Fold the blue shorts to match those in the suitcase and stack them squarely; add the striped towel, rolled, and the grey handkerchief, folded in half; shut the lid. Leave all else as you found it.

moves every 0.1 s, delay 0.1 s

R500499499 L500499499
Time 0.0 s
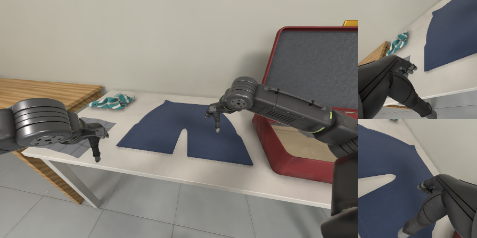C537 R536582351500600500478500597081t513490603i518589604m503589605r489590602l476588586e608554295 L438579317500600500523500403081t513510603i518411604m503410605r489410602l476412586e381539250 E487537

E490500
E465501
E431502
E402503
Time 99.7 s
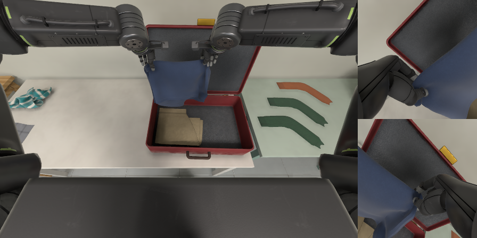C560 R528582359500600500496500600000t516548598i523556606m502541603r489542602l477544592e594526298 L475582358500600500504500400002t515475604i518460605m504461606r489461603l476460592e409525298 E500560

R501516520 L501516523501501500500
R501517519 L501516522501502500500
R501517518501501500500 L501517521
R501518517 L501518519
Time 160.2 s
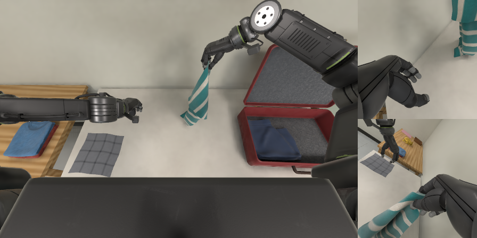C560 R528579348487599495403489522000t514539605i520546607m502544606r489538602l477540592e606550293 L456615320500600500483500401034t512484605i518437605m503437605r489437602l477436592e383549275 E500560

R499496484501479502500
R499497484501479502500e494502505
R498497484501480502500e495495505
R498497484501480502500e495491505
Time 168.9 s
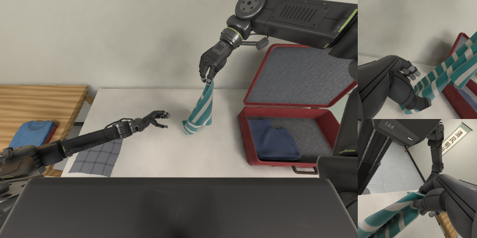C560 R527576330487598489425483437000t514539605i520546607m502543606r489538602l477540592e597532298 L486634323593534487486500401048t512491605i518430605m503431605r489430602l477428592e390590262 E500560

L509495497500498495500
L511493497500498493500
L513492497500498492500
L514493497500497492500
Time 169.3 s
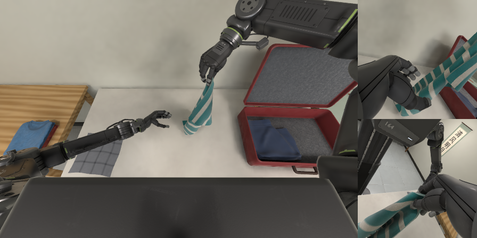C560 R527576330487598489425483437000t514539605i520546607m502543606r489538602l477540592e597532298 L489633323595530488488500401048t512491605i518430605m503431605r489430602l477428592e392593260 E500560

L515494497499497492500
L515494497499497491500
L515494497499497491500
L514494497499497491500
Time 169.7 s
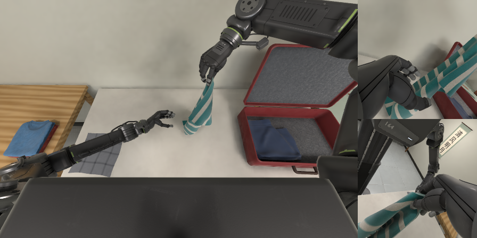C560 R527576331487598489425483437000t514539605i520546607m502543606r489538602l477540592e597532298 L493630322597521491490500400048t512491605i518430605m503431605r489430602l477428592e395598258 E500560

L515495497499497492500
L515496497500497493500
L515496497500497493500
L515496498500497494500
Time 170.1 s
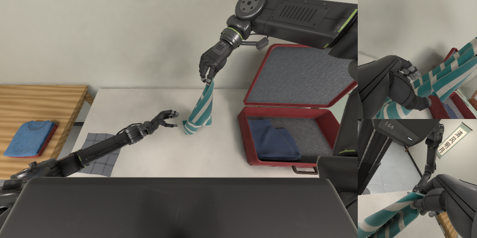C560 R527576331487598489425483437000t514539605i520546607m502543606r489538602l477540592e597532298 L498629322599512493493500400048t512491605i518430605m503431605r489430602l477428592e399604255 E500560

L516496498500497495500
L516497498500497495500
L516497498500497495500
L516498498500497495500
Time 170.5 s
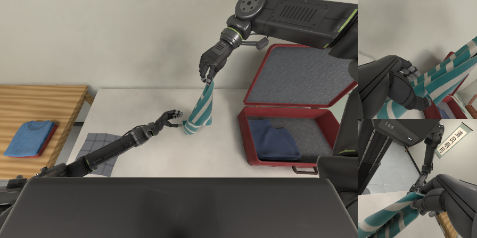C560 R527576331487598489425483437000t514539605i520546607m502543606r489538602l477540592e597532298 L503627322600506497496501400048t512491605i518430605m503431605r489430602l477428592e404609252 E500560

L516498498500498496500
L516499498500498497500
L516499498500499498500
L516499498
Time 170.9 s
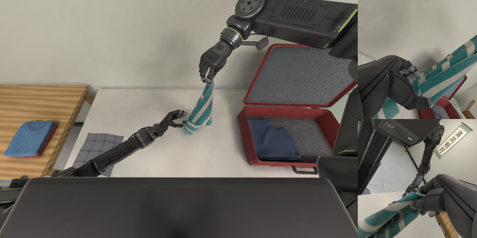C560 R527576331487598489425483437000t514539605i520546607m502543606r489538602l477540592e597532298 L508627322600501499499500400048t512491605i518430605m503431605r489430602l477428592e410613250 E500560

L516499498
L516499497
L516500497
L516500496
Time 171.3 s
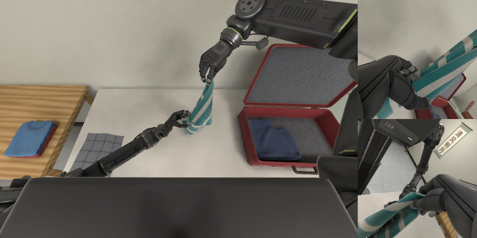C560 R527576331487598489425483437000t514539605i520546607m502543606r489538602l477540592e597532298 L513627321600500499499501400048t512491605i518430605m503431605r489430602l477428592e415616250 E500560

L515500496
L513499496
L510499496
L507499497
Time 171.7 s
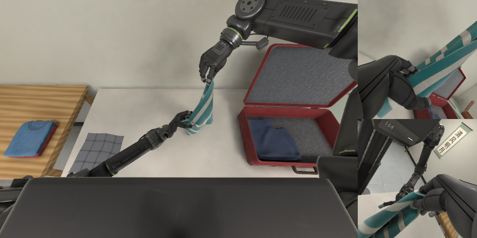C560 R527576331487598489425483437000t514539605i520546607m502543606r489538602l477540592e597532298 L518627320600500500500501400048t512491605i518430605m503431605r489430602l477428592e419618250 E500560

L504499497
hold
hold
hold
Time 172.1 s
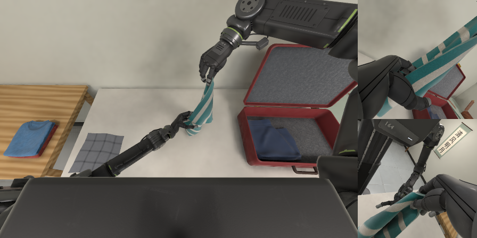C560 R527576331487598489425483437000t514539605i520546607m502543606r489538602l477540592e597532298 L520627320600500500500500400048t512491605i518430605m503431605r489430602l477428592e420618249 E500560

L500500499
hold
hold
hold
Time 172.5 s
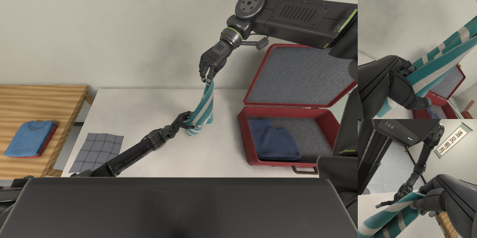C560 R527576331487598489425483437000t514539605i520546607m502543606r489538602l477540592e597532298 L520627320600500500500500400048t512491605i518430605m503431605r489430602l477428592e420618249 E500560

hold
hold
hold
hold
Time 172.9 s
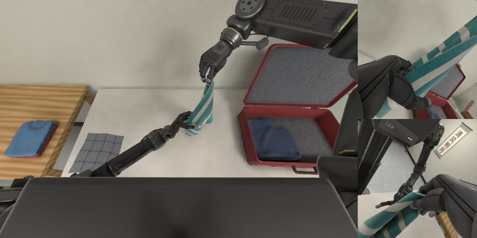C560 R527576331487598489425483437000t514539605i520546607m502543606r489538602l477540592e597532298 L520627320600500500500500400048t512491605i518430605m503431605r489430602l477428592e420618249 E500560

hold
hold
hold
hold
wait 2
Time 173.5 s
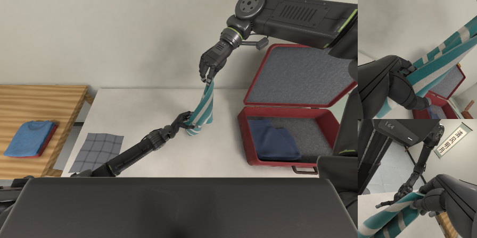C560 R527576331487598489425483437000t514539605i520546607m502543606r489538602l477540592e597532298 L520627320600500500500500400048t512491605i518430605m503431605r489430602l477428592e420618249 E500560

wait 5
Lt500495500i500505500m500505500r500505500l500505500
hold
Lt500495500i500505500m500505500r500505500l500505500
Lt500496500i500505500m500505500r500505500l500505500
Lt500496500i500505500m500505500r500505500l500505500
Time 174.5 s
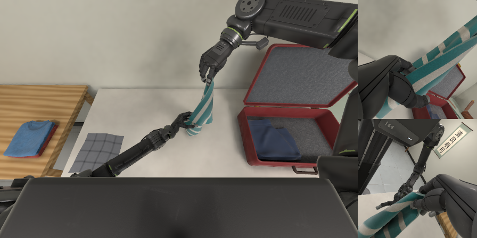C560 R527576331487598489425483437000t514539605i520546607m502543606r489538602l477540592e597532298 L520627320600500500500500400037t513486605i518436605m503436605r489436602l477434592e420618249 E500560

Lt500496500i500505500m500505500r500505500l500505500
Lt500496500i500505500m500505500r500505500l500505500
Lt500495500i500506500m500505500r500505500l500505500
Lt500495500i500506500m500505500r500505500l500505500
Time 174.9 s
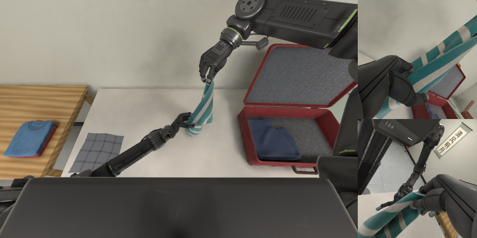C560 R527576331487598489425483437000t514539605i520546607m502543606r489538602l477540592e597532298 L520627320600500500500500400026t513481605i518442605m503443605r489442602l477441592e420618249 E500560

Lt500495500i500506500m500505500r500505500l500505500
Lt500495500i500506500m500505500r500505500l500505500
Lt500495500i500506500m500505500r500505500l500505500
Lt500495500i500506500m500505500r500505500l500505500
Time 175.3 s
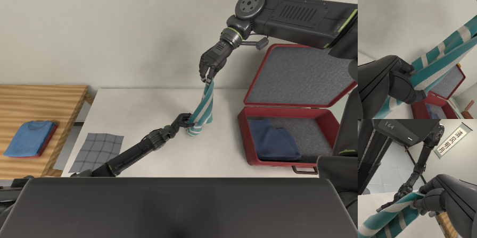C560 R527576331487598489425483437000t514539605i520546607m502543606r489538602l477540592e597532298 L520627320600500500500500400013t513475605i518450606m504449605r489449602l477447592e420618249 E500560

Lt500495500i500506500m500505500r500505500l500505500
Lt500494500i500506499m500505500r500505500l500505500
Lt500494500i500507498m500505500r500505500l500505500
Lt500493499i500506498m500505499r500505500l500506500
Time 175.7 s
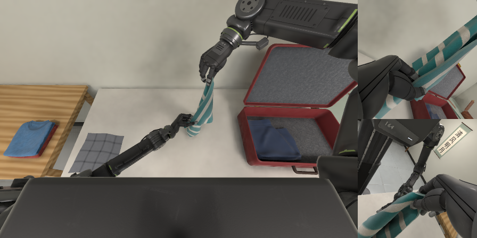C560 R527576331487598489425483437000t514539605i520546607m502543606r489538602l477540592e597532298 L520627320600500500500500400003t513470605i518456606m503454606r489455602l477454592e420618249 E500560

Lt500495499m500507499r500505500l500506500
Lt500497499m500507499r500505500
Lt500490497i499504499m500503498
Lt502478492i498509496m501505496
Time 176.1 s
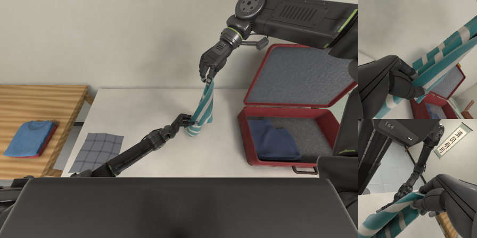C560 R527576331487598489425483437000t514539605i520546607m502543606r489538602l477540592e597532298 L520627320600500500500500400002t513472606i518457606m503457607r489461602l476460592e420618249 E500560

Lt503469487i498514494m501507495
Lt504467485i498515493m501509495
Li499516493
hold
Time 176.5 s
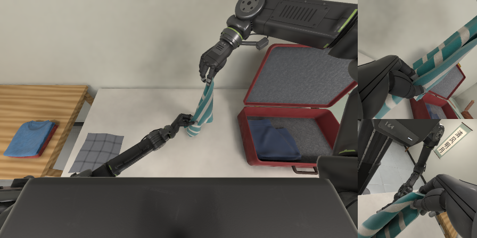C560 R527576331487598489425483437000t514539605i520546607m502543606r489538602l477540592e597532298 L520627320600500500500501400000t513469606i518457606m503455606r489462602l476460592e420618249 E500560

hold
Lm501511495
hold
hold
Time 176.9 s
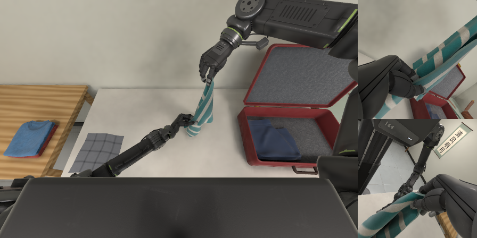C560 R527576331487598489425483437000t514539605i520546607m502543606r489538602l477540592e597532298 L520627320600500500500500400000t513469606i518458606m505455607r489462602l476460592e420618249 E500560

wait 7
L499499499
hold
hold
R499499499500503500500 L495498499500500501500
R499498499499507500500 L491497500500500503500
R500498498498511499500 L486495500501500505500
